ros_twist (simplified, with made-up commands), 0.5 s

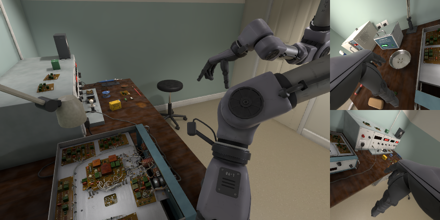R 311 -397 312, 11 -3 -99, 48 -87 8, 81, tips 15 -12 123, 26 105 124, 5 63 111, -12 65 115, -34 77 110. L 625 14 204, 3 -2 -100, -71 -71 -1, 96, tips 15 12 123, 26 -105 124, 5 -106 125, -16 -106 122, -40 -102 103. Base. Camera 772 163 561, -35 -81 -48, -91 41 -1

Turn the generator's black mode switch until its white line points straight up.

right_twist: {linear: {x: 0.000, y: 0.000, z: 0.000}, angular: {x: 0.00, y: 0.00, z: 0.00}}
right_gripper: {position: 0.072}
right_thumb: {thumb_x: 0.000, thumb_y: 0.000, thumb_z: 0.000}
right_index: {index_x: 0.000, index_y: -0.002, index_z: 0.000}
right_middle: {middle_x: 0.000, middle_y: -0.004, middle_z: -0.027}
right_ring: {ring_x: 0.000, ring_y: -0.001, ring_z: -0.045}
right_little: {little_x: 0.004, little_y: -0.022, little_z: -0.077}
left_twist: {linear: {x: 0.000, y: 0.000, z: 0.000}, angular: {x: 0.00, y: 0.00, z: 0.00}}
left_gripper: {position: 0.096}
left_thumb: {thumb_x: 0.000, thumb_y: 0.000, thumb_z: 0.000}
left_index: {index_x: 0.000, index_y: 0.000, index_z: 0.000}
left_middle: {middle_x: 0.000, middle_y: 0.000, middle_z: 0.000}
left_ring: {ring_x: 0.000, ring_y: 0.000, ring_z: 0.000}
left_little: {little_x: 0.000, little_y: 0.000, little_z: 0.000}
cmd_vel: {linear: {x: 0.000, y: 0.000}, angular: {z: 0.000}}
